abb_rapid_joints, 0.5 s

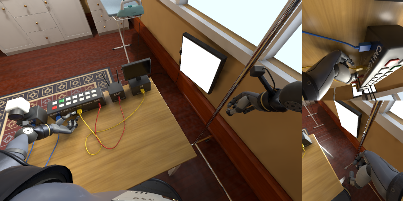R joints 57 68 -60 127 65 -72 89, 476 -232 1003, -13 51 -85, 88 -33 -34, 11, tips 17 28 106, 17 66 108, 6 43 74, -10 40 66, -22 39 59. L joints -28 37 26 84 97 -50 113, 414 495 808, 94 -32 -6, 9 9 99, 13, tips 15 -27 124, 16 -67 126, 7 -43 72, -10 -41 64, -21 -39 59. Torso joints 744. Base. Head 12 53. Camera 143 -15 1450, 58 15 -80, 21 -98 -2
T_ROB_R: MoveAbsJ [56.7,67.8,-59.7,126.7,64.6,-72.2,89.2], vmax, fine, tool0;
T_ROB_R: g_MoveTo 11.5;
T_ROB_R: Set_thumb [17.3,28.1,106.4];
T_ROB_R: Set_index [17.4,65.7,107.8];
T_ROB_R: Set_middle [6.1,43.5,73.9];
T_ROB_R: Set_ring [-9.7,40.0,65.7];
T_ROB_R: Set_little [-21.5,38.6,59.4];
T_ROB_L: MoveAbsJ [-28.5,37.1,26.3,83.6,97.4,-49.7,112.7], vmax, fine, tool0;
T_ROB_L: g_MoveTo 13.3;
T_ROB_L: Set_thumb [15.1,-27.0,124.2];
T_ROB_L: Set_index [15.5,-67.1,125.5];
T_ROB_L: Set_middle [6.6,-43.5,71.9];
T_ROB_L: Set_ring [-10.1,-41.2,64.4];
T_ROB_L: Set_little [-21.2,-38.8,58.7];
Set_torso [743.6];
Set_base [0.0,0.0,0.0];
Set_head [12.4,53.1];

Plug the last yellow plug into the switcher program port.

T_ROB_R: MoveAbsJ [56.6,68.0,-59.7,126.8,64.5,-72.1,89.2], vmax, fine, tool0;
T_ROB_R: g_MoveTo 11.3;
T_ROB_R: Set_index [17.3,65.5,107.7];
T_ROB_R: Set_middle [6.3,43.5,74.3];
T_ROB_R: Set_ring [-9.8,39.9,65.9];
T_ROB_R: Set_little [-21.4,38.6,59.5];
T_ROB_L: MoveAbsJ [-49.1,41.4,34.8,107.6,75.8,-46.3,137.7], vmax, fine, tool0;
T_ROB_L: g_MoveTo 38.9;
T_ROB_L: Set_thumb [15.0,-6.2,124.2];
T_ROB_L: Set_index [14.5,-88.0,125.6];
T_ROB_L: Set_middle [6.6,-43.5,73.2];
T_ROB_L: Set_ring [-10.1,-40.2,65.4];
T_ROB_L: Set_little [-20.6,-38.6,58.7];
